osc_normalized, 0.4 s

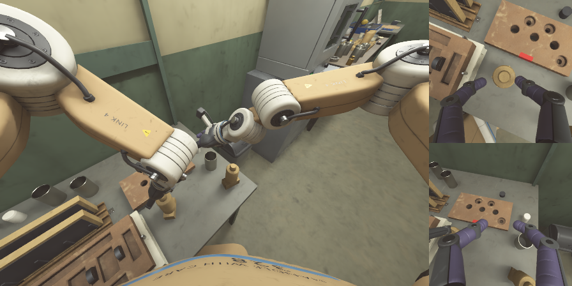R 449 36 324, 49 57 -65, 76 -65 0, 41, tips 0 -29 146, 0 29 147. L 318 167 212, 18 38 -91, 90 -44 0, 46, tips 0 32 146, 0 -31 146. Base. Camera 97 -8 689, 67 -5 -74, -8 -100 0

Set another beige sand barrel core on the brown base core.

[0.000, 0.003, 0.000, 0.000, 0.000, 0.000, 0.36, 0.000, 0.000, 0.000, 0.000, 0.000, 0.000, 0.039, -0.001, -0.146, 0.000, 0.002, -0.028, 0.27, 0.000, 0.000, 0.000, 0.000, 0.000, 0.000, 0.000, 0.000, 0.000]
